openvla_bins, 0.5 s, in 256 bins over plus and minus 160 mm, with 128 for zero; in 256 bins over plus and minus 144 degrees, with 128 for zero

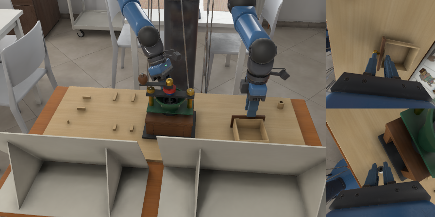R 26 -54 1229, 35 89 29, -41 42 -81, 18. L 292 5 1106, 1 78 63, -4 63 -78, 24. Base. Camera 787, 0 -78 -63

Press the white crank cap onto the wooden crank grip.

126 133 136 135 114 137 0 128 128 128 128 128 128 64 128 128 128
